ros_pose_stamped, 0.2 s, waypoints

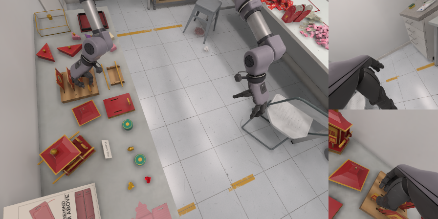R 57 -553 900, 0 0 -100, -25 -97 0, 22, tips 15 29 124, 22 65 125, 5 65 125, -11 40 66, -27 38 59. L 609 -15 1001, 0 0 -100, -100 0 0, 96, tips 15 12 123, 26 -105 124, 5 -106 125, -16 -106 122, -40 -102 103. Base. Camera 609 -538 1570, -29 32 -90, 58 81 10
right_pose: {position: {x: 0.0569, y: -0.5529, z: 0.8996}, orientation: {x: -0.992, y: 0.126, z: -0.001, w: 0.000}}
right_gripper: {position: 0.0217}
right_thumb: {thumb_x: 0.0151, thumb_y: 0.0286, thumb_z: 0.1241}
right_index: {index_x: 0.0221, index_y: 0.0651, index_z: 0.1253}
right_middle: {middle_x: 0.0050, middle_y: 0.0654, middle_z: 0.1248}
right_ring: {ring_x: -0.0113, ring_y: 0.0402, ring_z: 0.0660}
right_little: {little_x: -0.0270, little_y: 0.0375, little_z: 0.0594}
left_pose: {position: {x: 0.6090, y: -0.0145, z: 1.0014}, orientation: {x: 0.707, y: -0.707, z: 0.000, w: 0.000}}
left_gripper: {position: 0.0960}
left_thumb: {thumb_x: 0.0150, thumb_y: 0.0120, thumb_z: 0.1231}
left_index: {index_x: 0.0259, index_y: -0.1054, index_z: 0.1244}
left_middle: {middle_x: 0.0050, middle_y: -0.1062, middle_z: 0.1253}
left_ring: {ring_x: -0.0161, ring_y: -0.1063, ring_z: 0.1217}
left_little: {little_x: -0.0397, little_y: -0.1020, little_z: 0.1032}
base: {forward: 0.0000, left: 0.0000, turn_left: 0.000}

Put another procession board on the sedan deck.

right_pose: {position: {x: 0.0576, y: -0.5528, z: 0.8947}, orientation: {x: -0.992, y: 0.126, z: -0.001, w: 0.000}}
right_thumb: {thumb_x: 0.0152, thumb_y: 0.0285, thumb_z: 0.1241}
right_index: {index_x: 0.0222, index_y: 0.0641, index_z: 0.1253}
right_middle: {middle_x: 0.0050, middle_y: 0.0646, middle_z: 0.1248}
right_ring: {ring_x: -0.0115, ring_y: 0.0402, ring_z: 0.0652}
right_little: {little_x: -0.0273, little_y: 0.0373, little_z: 0.0586}
left_pose: {position: {x: 0.6091, y: -0.0145, z: 1.0015}, orientation: {x: 0.707, y: -0.707, z: 0.000, w: 0.000}}
